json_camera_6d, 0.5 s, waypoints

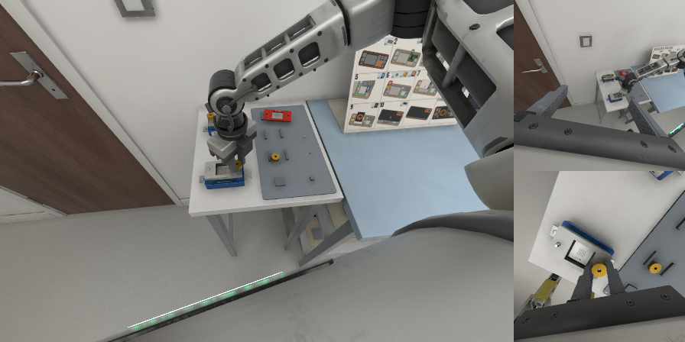R -53 -20 502, 0 56 83, 63 -65 43, 25. L -311 -95 -32, 17 -34 93, 95 29 -7, 110. Base. Head -17 56. Camera 1330, 0 -56 -83
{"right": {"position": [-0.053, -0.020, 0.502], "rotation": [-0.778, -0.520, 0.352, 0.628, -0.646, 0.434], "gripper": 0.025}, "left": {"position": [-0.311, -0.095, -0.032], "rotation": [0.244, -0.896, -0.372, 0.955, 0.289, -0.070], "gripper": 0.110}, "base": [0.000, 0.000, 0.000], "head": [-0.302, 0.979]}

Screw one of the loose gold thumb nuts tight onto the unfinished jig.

{"right": {"position": [-0.053, -0.021, 0.502], "rotation": [0.229, -0.806, 0.545, 0.973, 0.190, -0.128], "gripper": 0.000}, "left": {"position": [-0.312, -0.096, -0.032], "rotation": [0.244, -0.896, -0.372, 0.955, 0.289, -0.070], "gripper": 0.110}, "base": [0.000, 0.000, 0.000], "head": [-0.301, 0.978]}
